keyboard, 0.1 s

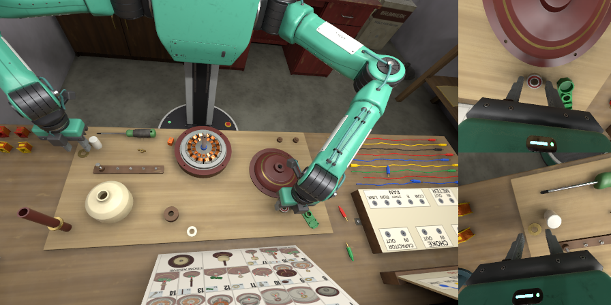R -398 641 350, 1 100 -1, 100 0 7, 46. L 288 659 191, 0 100 -1, 100 0 8, 47. Base. Camera 694, 13 86 50, 99 -15 0

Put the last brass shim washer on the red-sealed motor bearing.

L> f2
